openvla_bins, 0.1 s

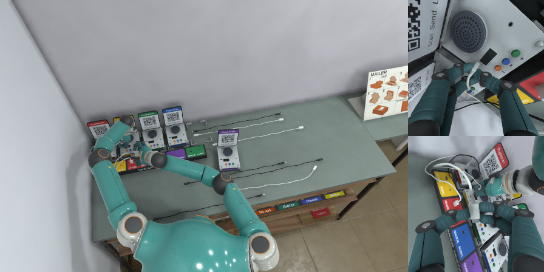R -342 79 1440, -62 -12 78, 10 -99 -7, 12, tips 0 -17 129, 12 12 131, -12 12 130. L -464 50 1612, -33 50 80, 65 73 -19, 0, tips 0 3 143, 12 -11 147, -12 2 143. Base. Camera 1388, -1 -59 -80

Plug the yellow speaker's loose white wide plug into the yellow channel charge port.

128 128 128 128 128 128 0 128 128 128 128 128 128 128 128 128 129 129 129 128 128 128 1 128 128 128 128 128 128 128 128 128 128 128 128
